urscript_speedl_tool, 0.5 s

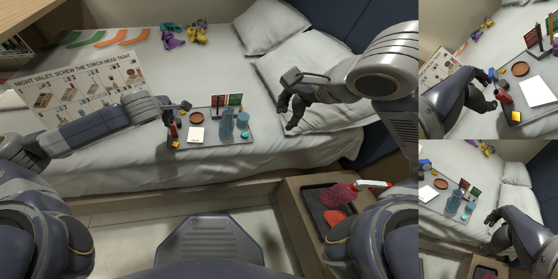R 213 308 300, 0 100 0, 0 0 100, 48, tips 15 10 125, 24 72 126, 6 74 126, -10 40 66, -21 39 60. L -158 430 408, -2 99 16, 11 16 -98, 45, tips 15 -17 125, 24 -77 126, 6 -76 125, -10 -40 66, -21 -39 60. Base. Head 0 54. Camera 755, 0 82 58, 100 0 0

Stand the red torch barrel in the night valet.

speedl(in_tool([0.000, 0.000, 0.000, 0.00, 0.00, 0.00]), a=5) # right
rq_move(198) # right
set_thumb([0.002, 0.037, -0.006]) # right
set_index([-0.002, -0.015, -0.004]) # right
set_middle([0.000, -0.020, -0.006]) # right
set_ring([0.000, 0.000, -0.002]) # right
set_little([-0.001, 0.000, -0.004]) # right
speedl(in_tool([0.005, -0.007, 0.008, 0.02, 0.00, -0.01]), a=5) # left
rq_move(148) # left
set_thumb([0.000, -0.001, 0.000]) # left
set_index([0.000, 0.005, 0.000]) # left
set_middle([0.000, 0.006, 0.000]) # left
set_ring([0.000, 0.000, 0.000]) # left
set_little([-0.001, 0.001, -0.002]) # left
set_base([0.000, 0.000, 0.000])
set_head([0.00, 0.00])
